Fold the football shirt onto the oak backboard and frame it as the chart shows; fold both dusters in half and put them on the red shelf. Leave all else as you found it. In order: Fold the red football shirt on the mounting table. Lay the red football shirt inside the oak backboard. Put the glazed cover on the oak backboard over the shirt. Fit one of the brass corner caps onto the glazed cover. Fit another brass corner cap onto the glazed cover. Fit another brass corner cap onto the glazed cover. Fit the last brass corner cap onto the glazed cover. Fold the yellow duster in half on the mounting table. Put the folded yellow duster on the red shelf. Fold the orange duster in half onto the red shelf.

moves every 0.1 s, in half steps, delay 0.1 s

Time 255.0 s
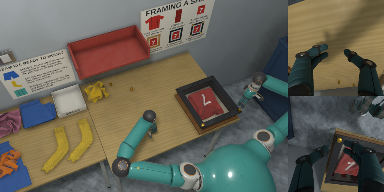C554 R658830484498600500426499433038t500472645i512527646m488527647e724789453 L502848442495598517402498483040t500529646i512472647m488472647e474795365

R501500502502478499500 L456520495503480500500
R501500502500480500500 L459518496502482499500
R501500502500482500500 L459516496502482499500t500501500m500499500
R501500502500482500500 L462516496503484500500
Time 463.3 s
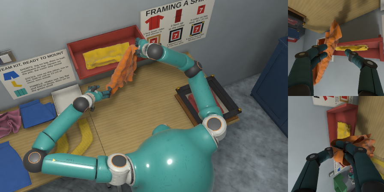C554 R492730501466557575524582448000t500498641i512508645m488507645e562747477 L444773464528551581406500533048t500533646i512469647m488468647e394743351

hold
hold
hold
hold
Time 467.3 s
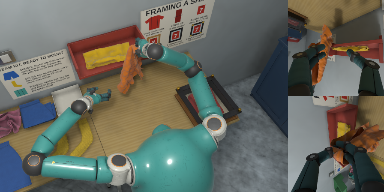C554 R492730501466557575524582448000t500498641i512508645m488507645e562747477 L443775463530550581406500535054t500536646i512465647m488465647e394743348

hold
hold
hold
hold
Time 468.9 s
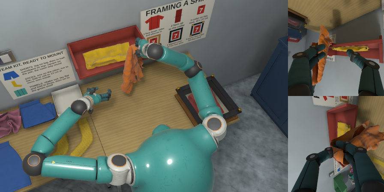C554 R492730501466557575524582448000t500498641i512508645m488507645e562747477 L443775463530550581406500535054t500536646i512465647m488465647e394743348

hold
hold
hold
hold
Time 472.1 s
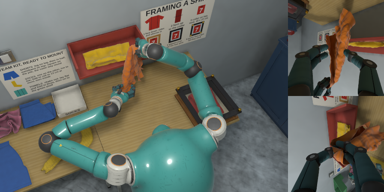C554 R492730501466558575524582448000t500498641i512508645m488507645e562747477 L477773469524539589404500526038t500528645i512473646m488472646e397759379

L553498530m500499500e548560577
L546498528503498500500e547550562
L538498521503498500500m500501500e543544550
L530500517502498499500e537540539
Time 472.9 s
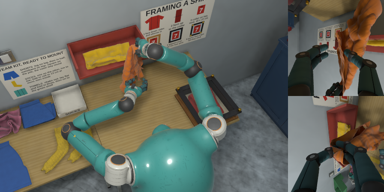C554 R492730501466557575524582448000t500498641i512508645m488507645e562747477 L492772478522536591403500524040t500529646i512472647m488472647e412777402

hold
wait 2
L499506506
L499512516
L501516524
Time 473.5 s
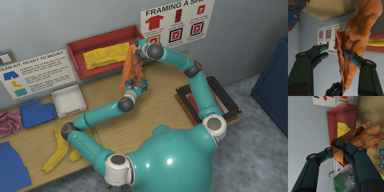C554 R492730501466557575524582448000t500498641i512508645m488507645e562747477 L491773478522536591403500524040t500529646i512472647m488472647e412777402

L502518529t500499500i500501500
L502522533
L503522538t500498500m500501500
L505518536t500499500
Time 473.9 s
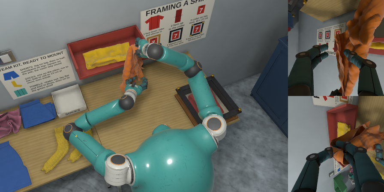C554 R492730501466557575524582448000t500498641i512508645m488507645e562747477 L492777484522536591403500524039t500529646i512472647m488472647e414781403

L507516532e511504512
L508514527
L506508521
L503504510
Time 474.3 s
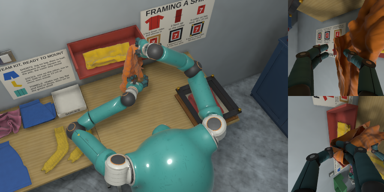C554 R492730501466557575524582448000t500498641i512508645m488507645e562747477 L493780492522536591403500524038t500528646i512473647m488473647e417782405

hold
L500500500
hold
Lt500497500i500504500m500503500
Lt500495499i500504499m500503499
Lt500497500i500503500m500503500
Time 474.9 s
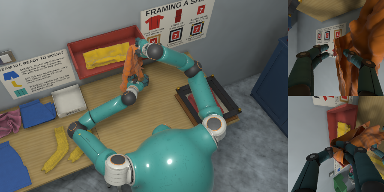C554 R492730501466557575524582448000t500498641i512508645m488507645e562747477 L494781493522536591403500524035t500526646i512474647m488474647e418783406

Lt500495498i500504499m500504499
Lt500497500i500503500m500502500
Lt500497500m500502500
Lt500492498i500506499m500506499
Lt500499500i500501500m500500501
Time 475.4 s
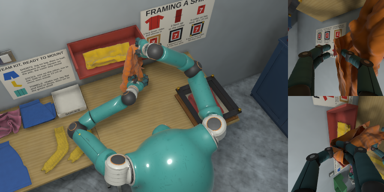C554 R492730501466557575524582448000t500498641i512508645m488507645e562747477 L494781493522536591403500524026t500521645i512479646m488478646e418783406

Lt500495499i500505499m500504499
Lt500501502i500501501m500501501
Lt500498500i500502500m500502500
Lt500492497i500507498m500507498
Lt500498500i500503500m500504500
Li500500501m500501500
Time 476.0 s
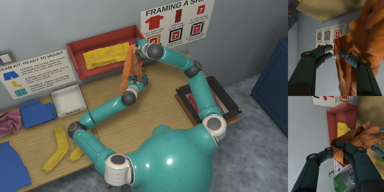C554 R492730501466557575524582448000t500498641i512508645m488507645e562747477 L494781493522536591403500524011t500513643i512486645m488484645e418783406

Lt500496499i500503499m500503499
Lt500501500i500500501m500500501
Lt500495498i500504498m500504499
Lt500500502i500502501m500502501
Lt500500501i500502500m500501500
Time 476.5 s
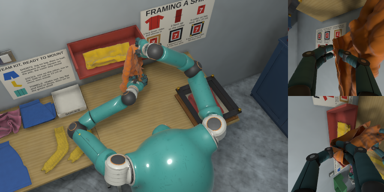C554 R492730501466557575524582448000t500498641i512508645m488507645e562747477 L493781493522536591403500524009t500512644i512487646m488486646e418783406

Lt500491496i500508497m500508497
Lt500481490i500516493m500515493
Lt500480489i500517493m500517493
hold
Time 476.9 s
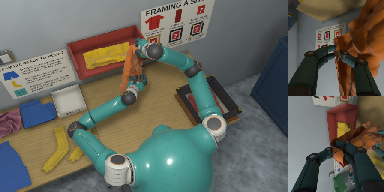C554 R492730501466557575524582448000t500498641i512508645m488507645e562747477 L493781493522536591403500524000t500505641i512494643m488493643e418783406

hold
Lt500485492
Li500513494m500511495
Lm500512495
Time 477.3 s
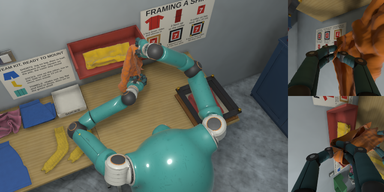C554 R492730501466557575524582448000t500498641i512508645m488507645e562747477 L494781493522536591403500524000t500504641i512495644m488495643e418783406

hold
Lt500485491
Lt500484491i500514494m500512494
hold
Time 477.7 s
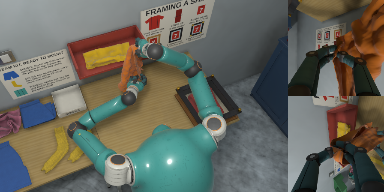C554 R492730501466557575524582448000t500498641i512508645m488507645e562747477 L494781493522536591403500524000t500504642i512495644m488496644e418783406

hold
Li500514493m500513494
hold
hold
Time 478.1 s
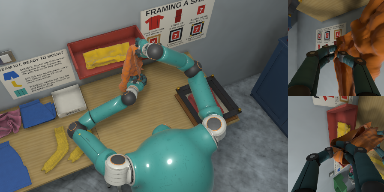C554 R492730501466557575524582448000t500498641i512508645m488507645e562747477 L494781493522536591403500524000t500503642i512495644m488496644e418783406

L489498496499502506500i500515493
R501498502e510488500 L477494490497502512500
R501496502e514482499 L469490486495502514500
R504496502e513484500 L469490486495504516500t500483490
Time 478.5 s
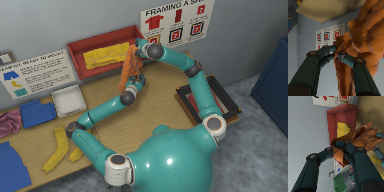C554 R492730501466557575524582448000t500498641i512508645m488507645e563746477 L491780492521538590403496524000t500504642i512495645m488496644e416780405

R504498502499500498500e512486499 L466490485493504518500m500513493
R504498502e512484499 L462488486493504518500
R504492502e512482499 L461478485494504522500
R502496503497500500500e510486500 L458480484492504523500
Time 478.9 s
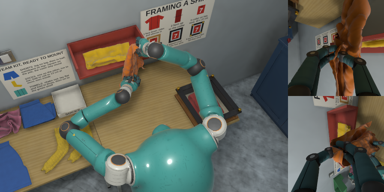C554 R493729501467558575524582448000t500498641i512508645m488507645e566742477 L483778489518544588405485527000t500503642i512495645m488496644e411772401

R504492502e510484497 L455474484492506526500
R504490502e510482497 L452470483492506529500
R504490502499500498500e510482497 L452468483490506530500
R502494503e509482498 L452466486490506530500
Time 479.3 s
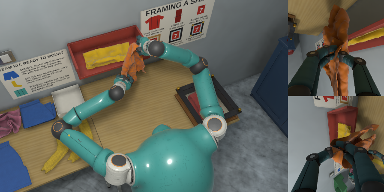C554 R493727502467558574524581447000t500498641i512508645m488507645e568739476 L473772485512551585411468532000t500503642i512496644m488496644e406761396

R501488502e509480496 L453454491491506532500
R502488503497500500500e508480494 L453448491490506533500
R502482503e507478492 L453438491490506533500
R500484503497500500500e505478494 L452436493490506533500
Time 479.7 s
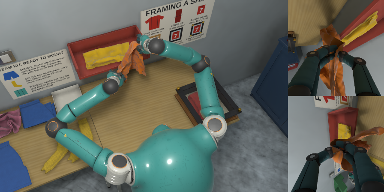C554 R494725503467560573525580446000t500498641i512508645m488507645e570735475 L462763482503559581422451539000t500503642i512496644m488496644e404748391

R498486504e502478493 L455430497490506533500
R499484506499500498500e504478492 L459424499491506532500
R501480504499500498500e504476492 L464422499491506532500
R501484502e504478492 L470430500490504530500
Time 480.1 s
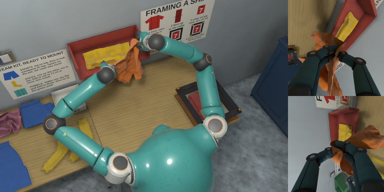C554 R494721504468561572525579444000t500498641i512508645m488507645e571730474 L452747481491564576438437546000t500503642i512496644m488496644e406737389

R500486503499500498500e504482492 L477436502493504528500
R500482503e503478490 L482434503494504525500
R500488503497500500500e504482492 L484444502494504522500
R500490503e502484493 L487448502494504519500
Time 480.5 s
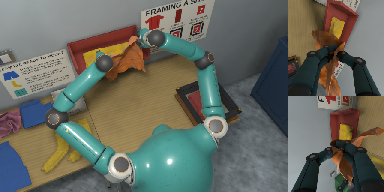C554 R494718504468562572526578444000t500498641i512508645m488507645e571725472 L446732481480566573454428552000t500503642i512496644m488496644e411727391

R500486500e502486493 L490450503496504518500
R501490502499500498500 L491456502496502515500
R500492503 L494458502497502512500
R498492501 L495462504497502512500
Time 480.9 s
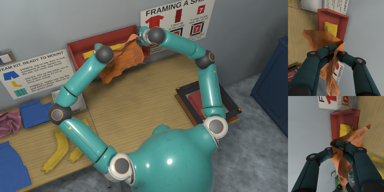C554 R494715505469563571526577442000t500498641i512508645m488507645e571722470 L444721481474565571465425556000t500503642i512496644m488496644e416721392

R500492500 L495466504497502512500
R500492500499500498500 L497468502498502511500
R500494500 L498480501498500507500
L499492498500500503500
